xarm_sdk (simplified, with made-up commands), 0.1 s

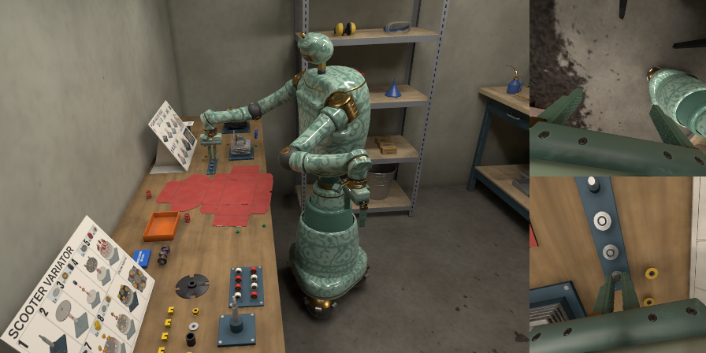R 573 -238 30, 1 1 -100, 98 -20 1, 13. L 154 573 83, 0 0 -100, 0 -100 0, 110. Base. Camera 711 1599 832, -20 -87 -46, -97 24 -4
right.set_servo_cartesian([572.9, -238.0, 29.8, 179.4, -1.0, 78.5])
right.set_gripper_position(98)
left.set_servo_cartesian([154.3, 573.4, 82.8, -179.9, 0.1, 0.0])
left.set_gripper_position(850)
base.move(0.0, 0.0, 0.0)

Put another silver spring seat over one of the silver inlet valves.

right.set_servo_cartesian([571.5, -238.3, 33.2, 179.4, -1.0, 78.5])
right.set_gripper_position(0)
base.move(0.1, 0.0, 0.0)
